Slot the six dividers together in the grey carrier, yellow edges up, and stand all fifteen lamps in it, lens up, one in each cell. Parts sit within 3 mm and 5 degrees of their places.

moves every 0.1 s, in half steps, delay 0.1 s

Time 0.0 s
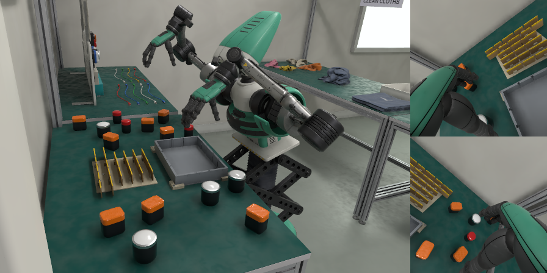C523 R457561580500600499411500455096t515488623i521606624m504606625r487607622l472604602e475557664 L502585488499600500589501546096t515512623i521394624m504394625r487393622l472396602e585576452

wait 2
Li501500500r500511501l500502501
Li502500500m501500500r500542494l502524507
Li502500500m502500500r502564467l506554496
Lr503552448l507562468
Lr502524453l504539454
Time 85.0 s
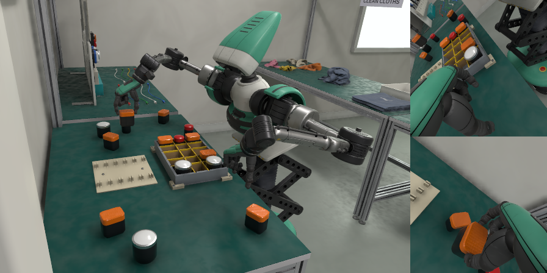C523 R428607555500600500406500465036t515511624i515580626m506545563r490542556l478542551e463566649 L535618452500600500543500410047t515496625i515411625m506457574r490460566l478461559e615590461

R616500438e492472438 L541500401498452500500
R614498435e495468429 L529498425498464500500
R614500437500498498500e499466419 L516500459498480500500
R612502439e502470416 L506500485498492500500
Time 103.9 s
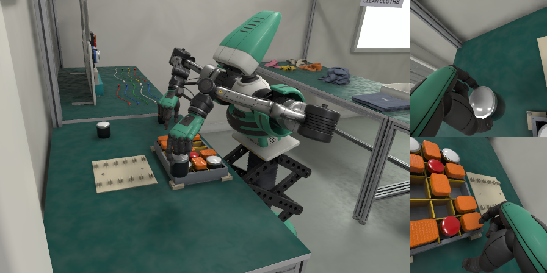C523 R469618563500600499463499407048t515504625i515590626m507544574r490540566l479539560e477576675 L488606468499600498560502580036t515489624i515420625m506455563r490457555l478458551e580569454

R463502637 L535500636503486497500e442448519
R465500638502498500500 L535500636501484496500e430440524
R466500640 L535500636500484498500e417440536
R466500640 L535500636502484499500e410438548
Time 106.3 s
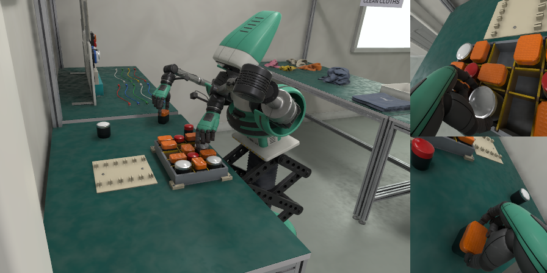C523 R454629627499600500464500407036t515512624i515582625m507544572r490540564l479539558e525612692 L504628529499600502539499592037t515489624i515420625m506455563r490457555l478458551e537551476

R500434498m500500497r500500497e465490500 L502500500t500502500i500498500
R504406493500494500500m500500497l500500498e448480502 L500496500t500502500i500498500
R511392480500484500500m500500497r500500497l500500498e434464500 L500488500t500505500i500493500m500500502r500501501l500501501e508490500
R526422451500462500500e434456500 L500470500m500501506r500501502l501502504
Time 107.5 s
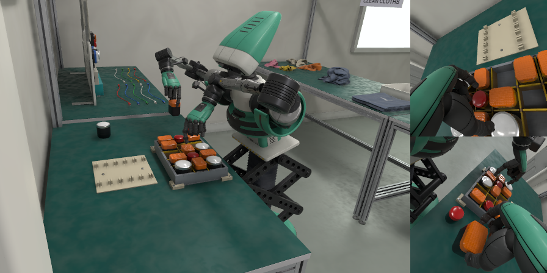C523 R472607594499600500551501414035t515513624i515582625m507544563r490541557l478541551e488585685 L495615519501600502573498568047t515496624i514412625m506456574r490460565l478460558e557556462

R553502402498422500500r499501499e414408395 L477484451500576502500
R551502401498422500500 L484484455500576502500
R550500403498424500500 L488482458500578502500l500501501
R550500403498424500500 L495484460501578502500
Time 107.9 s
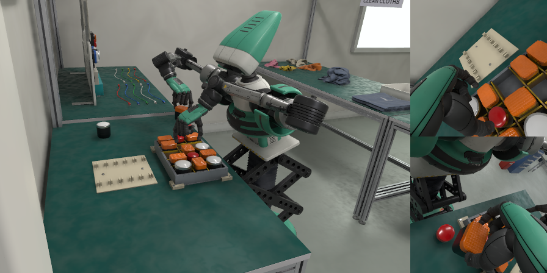C523 R483607572500600500591500459035t515513624i515582625m507545563r490543556l478542551e468564657 L490611507501600500599499516047t515496624i514412625m506456574r490460566l479460559e579570453

R550500403500424500500e453464338 L499484463501574502500
R551500401500424500500e463488330 L503486472500562502500
R552500406500426500500e481498333 L507490481500548502500
R544512422499438498500e495508361 L506494491500528502500
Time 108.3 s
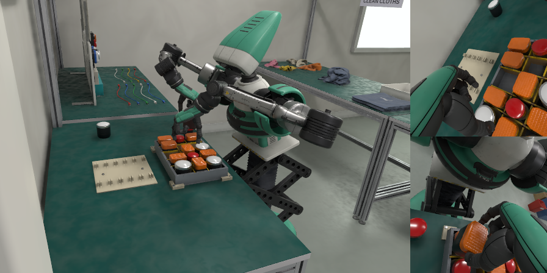C523 R492607555500600500600500504035t515513624i515582625m507545563r489543556l478542551e461560632 L489608501500600500596500473047t515496624i514412625m506456574r490460566l479461560e585575453

R533518442498454500500 L505496497
R519516472498476500500 L502498500500502500500
R506506491 L501500502
hold
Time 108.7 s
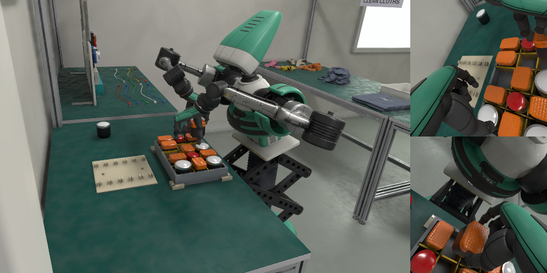C523 R499610542501600499593499537035t515513624i515582625m507545563r489543556l478542551e461562611 L490608500500600500592501461047t515496624i514412625m506456574r490460566l479461560e586576453

hold
hold
R500512498t502512499
R499526498502502500500
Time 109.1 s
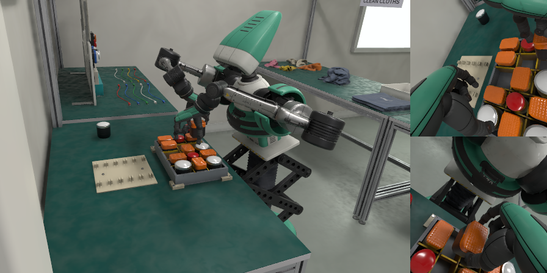C523 R499610543501600499593499537035t515513624i515582625m507545563r489543556l478542551e460562611 L490608500500600500592500461047t515496624i514412625m506456574r490460566l479461560e586576453

R500544500
R500554500e495516495
R500558500
R500556500
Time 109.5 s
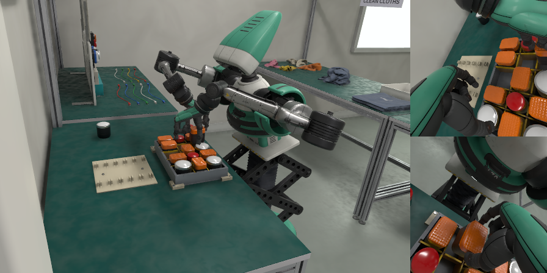C523 R499619542501600500593499537035t516513625i515582625m507545563r489543556l478542551e459566610 L490608500500600500592500462047t515496624i514412625m506456574r490460566l479461560e586576453

R500546500
R500538502t500509499i500491499
R500522500t500503500i500497500
R500512500t500499500i500501500 L500500500
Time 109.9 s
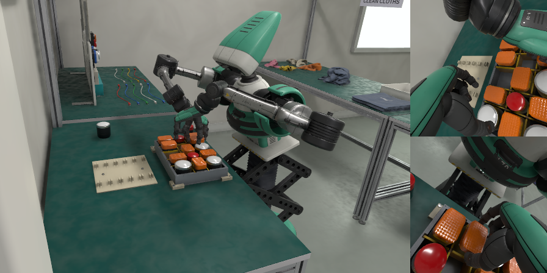C523 R499628542501600500593499537036t516513624i515582625m507545563r489543556l478542551e458570609 L490608500500600500592500462047t515496624i514412625m506456574r490460566l479461560e586576453

Rt500499500i500501500
Rt500498500i500502500
R500494500t500497500i500502500
R500486500t500494500i500505500m500500502r500499501l500499501e504486501
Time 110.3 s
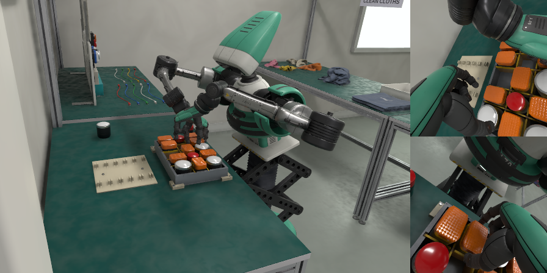C523 R499629542501600500593499537039t516511625i515584625m507545563r489543556l478542551e458570609 L490608500500600500592500462047t515496624i514412625m506456574r490460566l479461560e586576453

R502470500m500499506r501497503l500500503
R498456501500502500500t499497500i500501500m500498507r500498506l500499504
R482452508500510500500t499497500i500502500m500499507r500499504l501498506
R455456514500522500500m500500506r500500503
